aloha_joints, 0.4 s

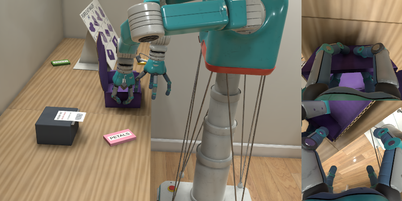R joints 88 -1 -90 84 -102 68 98, 305 139 871, 6 12 -99, -99 -12 -8, 107, tips 0 -62 123, 59 0 123, 0 59 123, -60 0 123. L joints 81 43 -103 103 -103 57 132, 419 156 829, 6 -2 -100, 62 78 2, 12, tips 0 14 117, 15 0 118, 0 -12 118, -12 0 118. Torso joints 481. Base. Camera 282 1343 1433, 2 -89 -45, -100 -5 6
[1.421, 0.742, -1.797, 1.793, -1.793, 0.990, 2.311, 0.10, 0.000, 0.014, 0.117, 0.015, 0.000, 0.118, 0.000, -0.012, 0.118, -0.012, 0.000, 0.118, 1.534, -0.017, -1.574, 1.473, -1.781, 1.185, 1.712, 0.85, 0.000, -0.062, 0.123, 0.059, 0.000, 0.123, 0.000, 0.059, 0.123, -0.060, 0.000, 0.123, 0.481, 0.000, 0.000, 0.000]

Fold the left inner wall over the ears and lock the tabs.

[1.421, 0.745, -1.793, 1.797, -1.788, 0.989, 2.311, 0.17, 0.000, 0.020, 0.120, 0.016, 0.000, 0.120, 0.000, -0.016, 0.120, -0.016, 0.000, 0.120, 1.487, -0.035, -1.580, 1.390, -1.709, 1.183, 1.609, 0.72, 0.000, -0.046, 0.125, 0.059, 0.000, 0.124, 0.000, 0.059, 0.123, -0.060, 0.000, 0.123, 0.480, 0.000, 0.000, 0.000]
